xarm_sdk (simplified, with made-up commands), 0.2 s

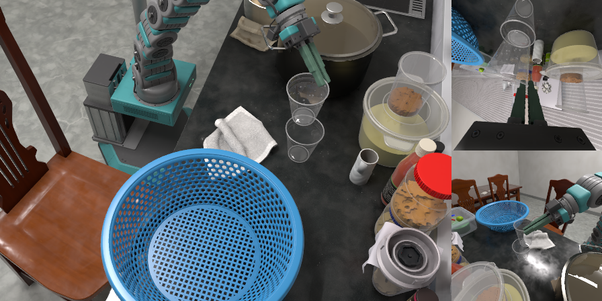R 647 -338 1034, 65 -54 -54, 60 79 -7, 4. Camera 633 -1111 1778, -15 56 -81, 96 29 2
arm.set_servo_cartesian([647.3, -337.9, 1034.4, -172.5, 56.9, 149.2])
arm.set_gripper_position(46)

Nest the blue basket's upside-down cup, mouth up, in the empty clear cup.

arm.set_servo_cartesian([657.8, -343.6, 1025.7, -164.3, 56.4, 160.4])
arm.set_gripper_position(63)
